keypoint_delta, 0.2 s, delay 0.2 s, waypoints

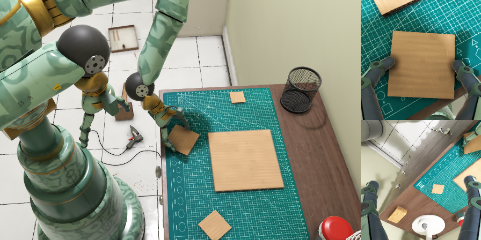R -128 497 340, 0 100 0, 66 0 75, 83, tips 0 -50 96, 0 49 97. L -1 749 476, 54 79 -29, -47 0 -88, 59, tips 0 38 96, 0 -32 97. Camera 763, 0 82 58, 100 0 0

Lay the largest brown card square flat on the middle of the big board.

R500500500500501500500501500 L500494500510499516491500482t500488500i500512499
